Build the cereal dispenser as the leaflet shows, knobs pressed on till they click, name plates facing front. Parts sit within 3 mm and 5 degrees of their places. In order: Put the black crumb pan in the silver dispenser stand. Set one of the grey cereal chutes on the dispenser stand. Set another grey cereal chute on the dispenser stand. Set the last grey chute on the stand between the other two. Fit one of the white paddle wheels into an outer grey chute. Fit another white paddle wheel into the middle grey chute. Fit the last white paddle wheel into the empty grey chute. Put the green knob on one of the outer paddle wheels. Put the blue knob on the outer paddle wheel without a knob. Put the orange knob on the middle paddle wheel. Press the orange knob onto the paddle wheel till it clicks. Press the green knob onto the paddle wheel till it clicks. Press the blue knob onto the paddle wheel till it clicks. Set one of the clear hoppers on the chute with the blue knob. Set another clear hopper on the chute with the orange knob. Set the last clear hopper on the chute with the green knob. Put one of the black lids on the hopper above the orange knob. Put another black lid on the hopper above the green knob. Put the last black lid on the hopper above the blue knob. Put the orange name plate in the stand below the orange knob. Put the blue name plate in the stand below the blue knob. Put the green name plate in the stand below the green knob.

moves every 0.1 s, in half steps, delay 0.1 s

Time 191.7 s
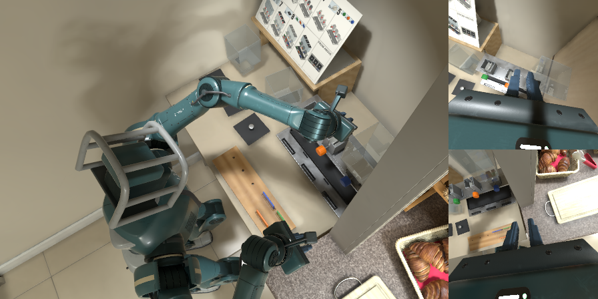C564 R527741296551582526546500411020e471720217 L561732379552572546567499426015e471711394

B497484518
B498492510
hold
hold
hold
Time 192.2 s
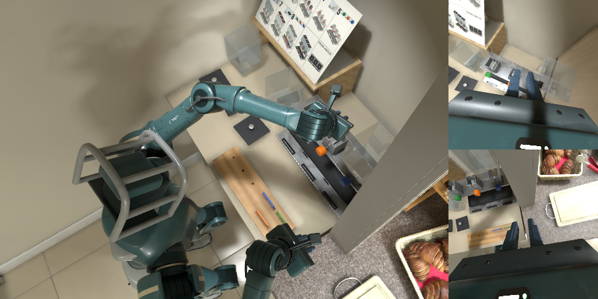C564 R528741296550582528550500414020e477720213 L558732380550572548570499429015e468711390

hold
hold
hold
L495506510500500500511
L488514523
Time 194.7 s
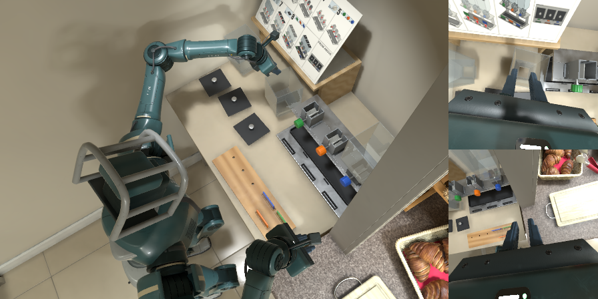C564 R528741295550582528550500414020e477720213 L518782463547586520538500408026e418742453

L484546533498504501500
L492534515
L498518504
hold
hold
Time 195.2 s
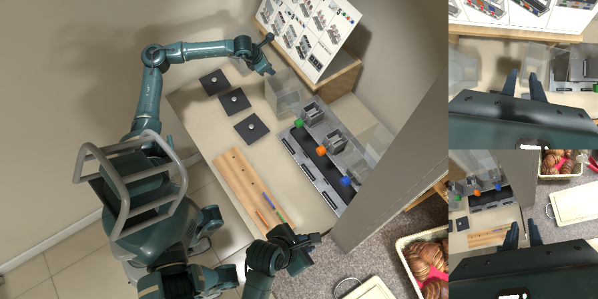C564 R528741295550582528550500414020e477720213 L515792470547587518536500407026e415746454

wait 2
L510510499499498498500
L521522503499496498500
L529542509
L532556512
L524544509
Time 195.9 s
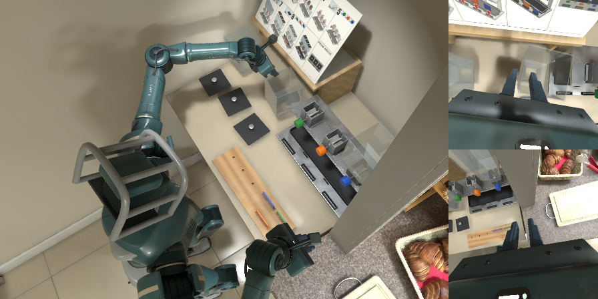C564 R528741295550582528550500414020e477720213 L519797470547586518538499407026e418746453

L511520504
L503504500
hold
L500500500500500500494
hold
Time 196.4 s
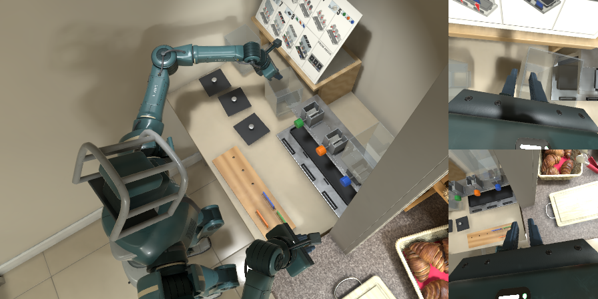C564 R528741295550582528550500414020e477720213 L522803472547586518538499407026e422748453

hold
L500500500500500500494
hold
L500500500500500500495
hold
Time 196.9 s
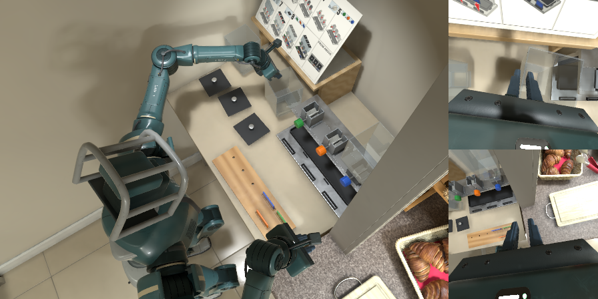C564 R528741295550582528550500414020e477720213 L522803472547587518538499407007e422748453

L500500500500500500497
hold
hold
hold
L500500500500500500497
hold
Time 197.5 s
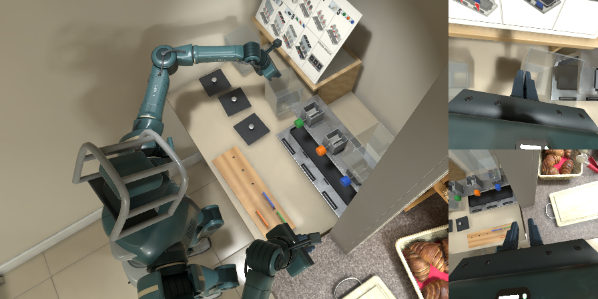C564 R528741295550582528550500414020e477720213 L522803472547587518538499407003e422748453

hold
L500496500500500500504
L500488500
L499466498
L497442497
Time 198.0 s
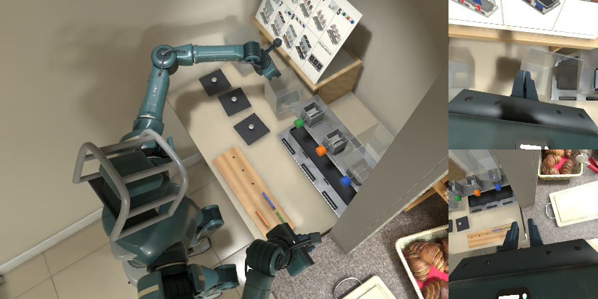C564 R528741296550582528550500414020e477720213 L522800472546587518538499407003e422747453

L492416494499498498500
L484400490499496498500
L478392487499496498500e483468496
L477392486499496498500e486464493
L477392483500496500500
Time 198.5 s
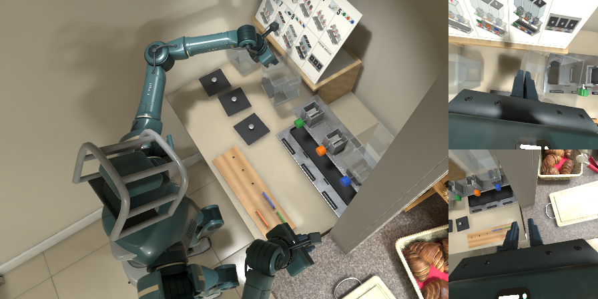C564 R528741295550582528550500414020e477719213 L518777469546587519539499408003e419742452

L479396479500494500500
L490400467
L502406451500496497500
L519420433502496499500
L534438420500496500500
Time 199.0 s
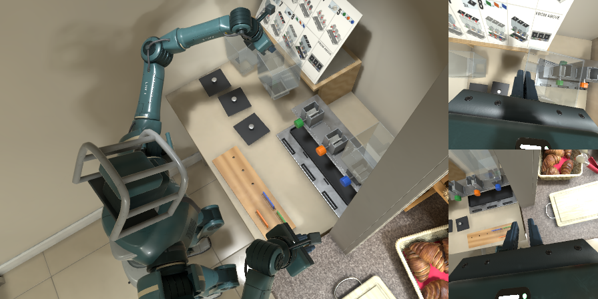C564 R528741295550582528550499414020e477720213 L516749458545586522543500410003e422730448

L546458412500494500500e549452465
L553474411e552456462
L557486410499496498500e557464458
L560494411499496498500
L561498409
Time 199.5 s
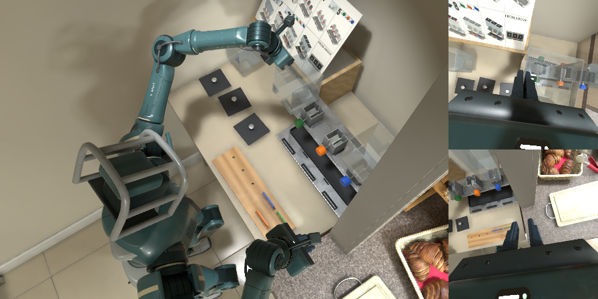C564 R528741295550582528550500413020e477720213 L530743434544587524547500412003e437719437

L561498409502498499500
L560496411502496499500
L560498411500496500500
L557498416499496498500
L551498424
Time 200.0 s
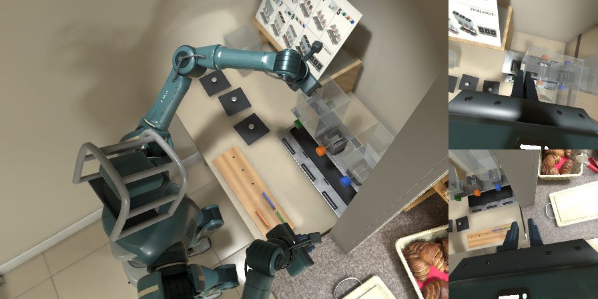C564 R528741295550582528550499413020e477720213 L545743412543587525550501413003e452716424

L536496444
L524496466
L509498486
hold
hold
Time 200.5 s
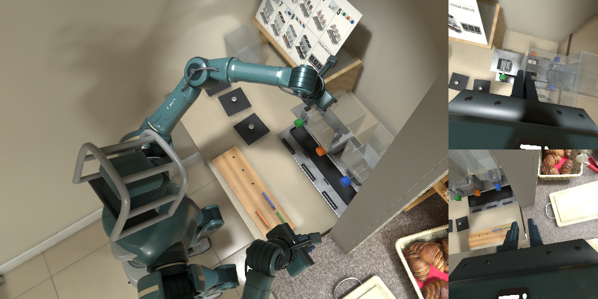C564 R528741295550582528550499414020e477720213 L552743401543587525551500414003e461715413

hold
hold
L510498505
L522500513
L535510522497500497500
L539516527
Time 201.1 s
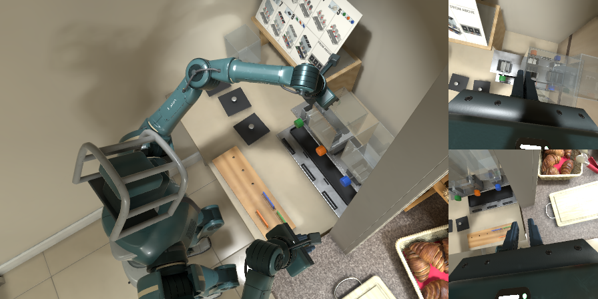C564 R528741295550582528550500414020e477720213 L555743403543587525551500414003e464717411

L526516517497498500500
L508510503
L499510498
L497516500
L500526500e494500511
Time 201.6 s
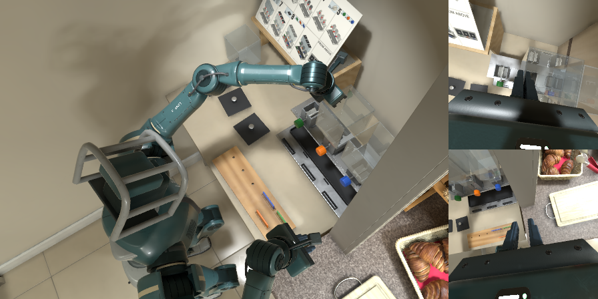C564 R528741295550582528550500414020e477720213 L560747406543587524551499414003e466720411

L500530500
L499524498
L499514498
L499506498
hold
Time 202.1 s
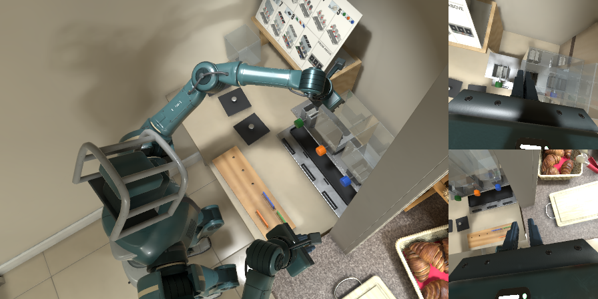C564 R528741295550582528550500414020e477720213 L560753406543587524551498414003e465721413

hold
hold
L500504500500502500512
hold
hold
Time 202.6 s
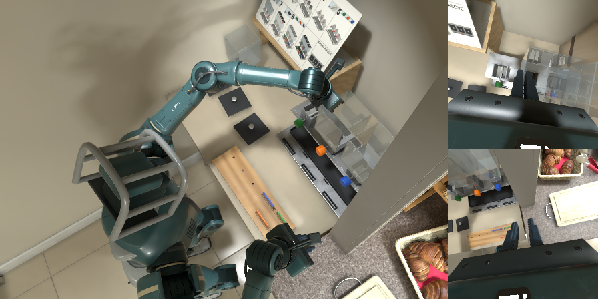C564 R528741295550582528550500414020e477720213 L560753406544587524551498414013e465721413

hold
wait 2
L495490497
L489476494
L480460489500498500500
L471452491
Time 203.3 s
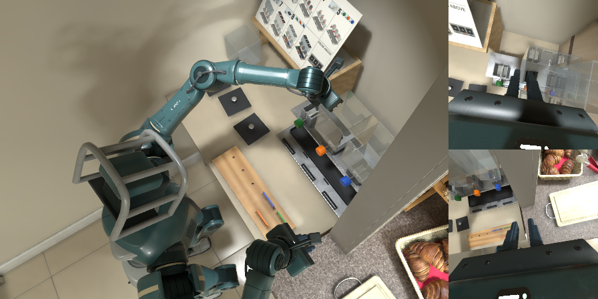C564 R528741295550582528550500414020e477720213 L557749405544587524551498414015e463718413

L460466511497494503500
L449484536494490502511
L443504560491480502500
L438518572487472503500
L440526577486468505500
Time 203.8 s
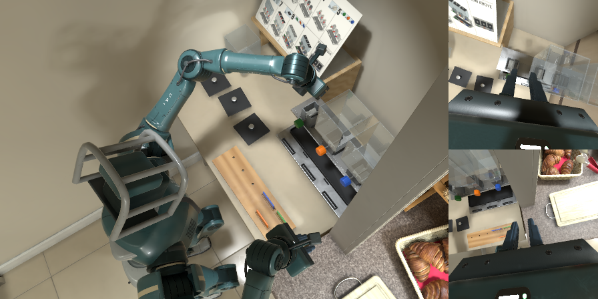C564 R528741295550582528550500414020e477720213 L544746415539589525563494422026e453716424

L441530578486466505500
L442532577488466505500
L442532577488466505500
L442532577490466506500e459514536
L444532578491464505500e461514531
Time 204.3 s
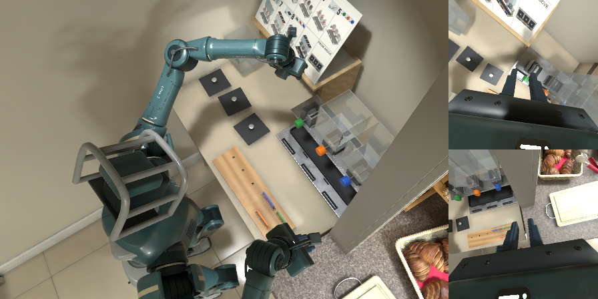C564 R528741295550582528550500414020e477720213 L528754437527593524584489447026e441721436

L445532577491464505500e463518530
L444534576491464505500e464520529
L442532577493464504500
L442530577494466505500
L444530578494466505500
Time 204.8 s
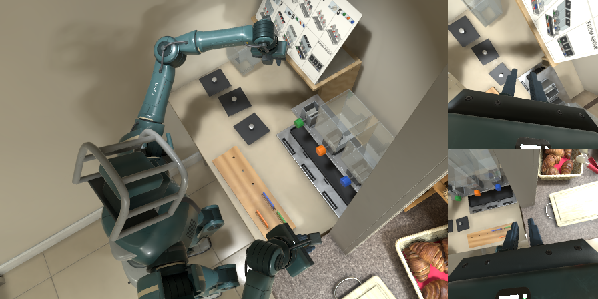C564 R528741295550582528550500414020e477720213 L513763458515596524597490479026e431727444

L445532577495464507500
L444532576497464505500
L444532576498464504500
L442532577498464504500
L442532577500464506500
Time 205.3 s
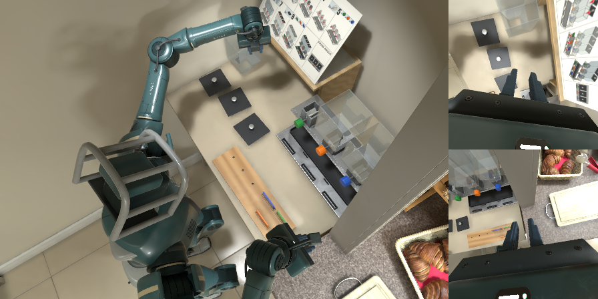C564 R528741295550582528550500414020e477720213 L498771479503597523599494513026e425733449

L444532576500464506500
L445534574500464506500
L444538576502464506500
L445542574502466506500
L452546566504472505500
